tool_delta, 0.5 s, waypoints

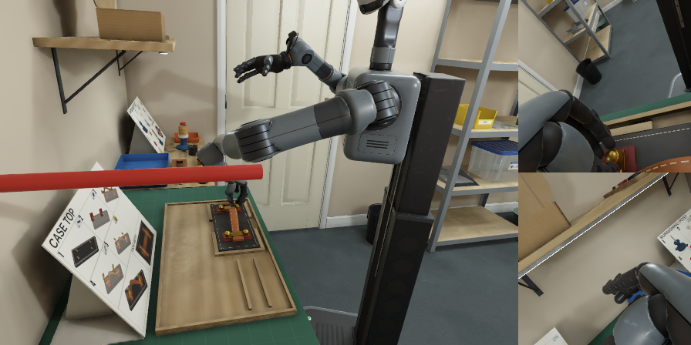R -24 111 1179, -50 40 -77, -82 5 57, 96, tips 17 -13 122, 29 106 123, 6 107 125, -18 107 121. L -60 565 1063, 0 100 -2, -77 -2 -64, 13, tips 16 -32 123, 25 -63 125, 6 -61 124, -13 -40 64. Base. Camera 1440, 2 38 92, 100 -5 0

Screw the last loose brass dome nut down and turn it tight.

R500500499 L502500500501501404499t500500500i500501500m500500500r500500500 B500500500
